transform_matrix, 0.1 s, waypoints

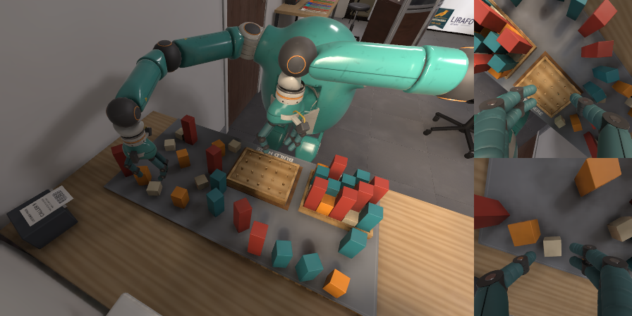R 641 -293 855, 0 0 -100, -46 89 0, 51, tips 0 -35 146, 12 33 146, -12 33 146. L 468 51 999, 0 0 -100, 72 -69 0, 51, tips 0 35 146, 12 -33 147, -12 -33 147. Base. Camera 900 151 1406, -61 -31 -73, -48 88 2
right matrix: -0.888 -0.459 -0.002 0.641 -0.459 0.888 0.004 -0.293 0.000 0.004 -1.000 0.855; gripper: 0.051; thumb: 0.000 -0.035 0.146; index: 0.012 0.033 0.146; middle: -0.012 0.033 0.146
left matrix: 0.690 0.724 0.002 0.468 0.724 -0.690 0.005 0.051 0.005 -0.002 -1.000 0.999; gripper: 0.051; thumb: 0.000 0.035 0.146; index: 0.012 -0.033 0.147; middle: -0.012 -0.033 0.147
base: 0.000 0.000 0.000

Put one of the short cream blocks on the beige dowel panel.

right matrix: -0.895 -0.447 0.000 0.649 -0.447 0.895 0.009 -0.292 -0.004 0.008 -1.000 0.844; gripper: 0.055; thumb: 0.000 -0.037 0.146; index: 0.012 0.035 0.146; middle: -0.012 0.035 0.146
left matrix: 0.610 0.792 0.001 0.472 0.792 -0.610 0.005 0.069 0.005 -0.002 -1.000 0.976; gripper: 0.055; thumb: 0.000 0.037 0.146; index: 0.012 -0.035 0.147; middle: -0.012 -0.035 0.147
